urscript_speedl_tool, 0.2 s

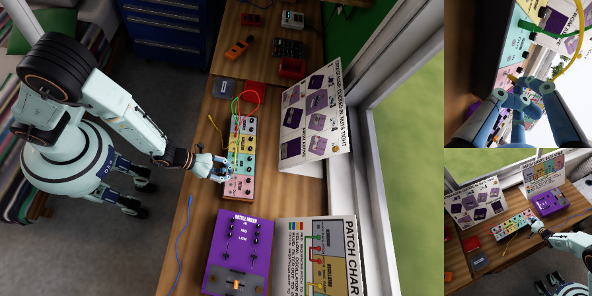R 74 778 263, 88 47 -9, 45 -87 -23, 13, tips 0 27 101, 7 3 146, -7 5 146. Base. Camera 1759, 6 90 42, 100 -6 0

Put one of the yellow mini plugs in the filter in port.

speedl(in_tool([-0.002, -0.011, 0.007, 0.00, 0.00, 0.00]), a=5)
rq_move(254)
set_thumb([0.000, 0.000, 0.000])
set_index([0.000, 0.000, 0.000])
set_middle([0.000, 0.000, 0.000])
set_base([0.000, 0.000, 0.00])
